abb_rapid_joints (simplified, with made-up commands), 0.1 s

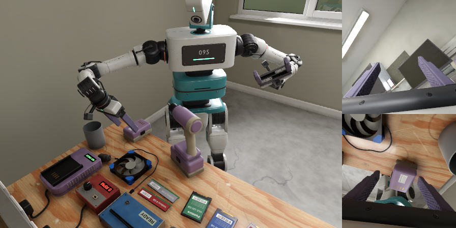R joints 49 75 -38 97 -71 110 66, 349 -376 93, -27 37 -89, -67 -73 -10, 100. L joints -23 64 1 141 -112 -31 -50, 412 194 337, 65 -50 57, -22 -84 -49, 100. Torso joints 385. Camera 1210 -236 693, -84 5 -54, 9 99 -4
T_ROB_R: MoveAbsJ [49.2,74.7,-38.5,96.8,-71.2,110.1,65.5], v10, fine, tool0;
T_ROB_R: g_MoveTo 100.3;
T_ROB_L: MoveAbsJ [-22.6,64.4,1.1,141.1,-111.7,-30.7,-49.8], v10, fine, tool0;
T_ROB_L: g_MoveTo 99.8;
Set_torso [385.1];

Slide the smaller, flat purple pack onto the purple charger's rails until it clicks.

T_ROB_R: MoveAbsJ [48.2,74.8,-39.8,95.1,-71.0,111.4,69.1], v150, fine, tool0;
